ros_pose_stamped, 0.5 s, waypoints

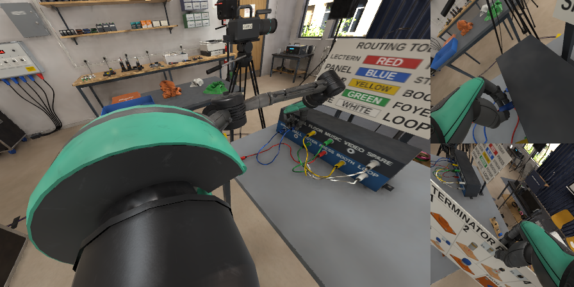R 580 -330 373, -6 0 -100, 71 70 -4, 0, tips 16 40 125, 22 52 126, 4 51 123, -12 49 122, -27 49 108. L 562 471 106, 5 -11 -99, 19 -98 11, 9, tips 14 -33 125, 24 -56 126, 7 -58 125, -10 -43 56, -22 -42 51. Base. Head 69 37. Camera 71 81 479, 23 74 -63, 93 -36 -9
right_pose: {position: {x: 0.5804, y: -0.3302, z: 0.3732}, orientation: {x: -0.386, y: -0.922, z: 0.012, w: 0.028}}
right_gripper: {position: 0.0000}
right_thumb: {thumb_x: 0.0159, thumb_y: 0.0400, thumb_z: 0.1247}
right_index: {index_x: 0.0217, index_y: 0.0525, index_z: 0.1261}
right_middle: {middle_x: 0.0040, middle_y: 0.0508, middle_z: 0.1232}
right_ring: {ring_x: -0.0121, ring_y: 0.0487, ring_z: 0.1220}
right_little: {little_x: -0.0272, little_y: 0.0495, little_z: 0.1084}
left_pose: {position: {x: 0.5620, y: 0.4710, z: 0.1063}, orientation: {x: 0.994, y: 0.097, z: 0.022, w: 0.055}}
left_gripper: {position: 0.0091}
left_thumb: {thumb_x: 0.0135, thumb_y: -0.0331, thumb_z: 0.1248}
left_index: {index_x: 0.0243, index_y: -0.0564, index_z: 0.1256}
left_middle: {middle_x: 0.0069, middle_y: -0.0580, middle_z: 0.1254}
left_ring: {ring_x: -0.0101, ring_y: -0.0432, ring_z: 0.0558}
left_little: {little_x: -0.0218, little_y: -0.0416, little_z: 0.0512}
base: {forward: 0.0000, left: 0.0000, turn_left: 0.000}
head: {pan: 1.204, tilt: 0.652}

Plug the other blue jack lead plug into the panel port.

right_pose: {position: {x: 0.5815, y: -0.3304, z: 0.3735}, orientation: {x: -0.385, y: -0.922, z: 0.014, w: 0.030}}
right_thumb: {thumb_x: 0.0161, thumb_y: 0.0730, thumb_z: 0.1078}
right_index: {index_x: 0.0183, index_y: 0.0275, index_z: 0.1131}
right_middle: {middle_x: 0.0052, middle_y: 0.0428, middle_z: 0.1185}
right_ring: {ring_x: -0.0115, ring_y: 0.0452, ring_z: 0.1204}
left_pose: {position: {x: 0.5495, y: 0.4691, z: 0.1061}, orientation: {x: 0.994, y: 0.091, z: 0.023, w: 0.058}}
left_gripper: {position: 0.0128}
left_thumb: {thumb_x: 0.0139, thumb_y: -0.0318, thumb_z: 0.1249}
left_index: {index_x: 0.0247, index_y: -0.0589, index_z: 0.1259}
left_middle: {middle_x: 0.0066, middle_y: -0.0604, middle_z: 0.1257}
left_ring: {ring_x: -0.0102, ring_y: -0.0435, ring_z: 0.0555}
left_little: {little_x: -0.0212, little_y: -0.0409, little_z: 0.0520}
base: {forward: 0.0001, left: 0.0000, turn_left: 0.000}
head: {pan: 1.203, tilt: 0.651}
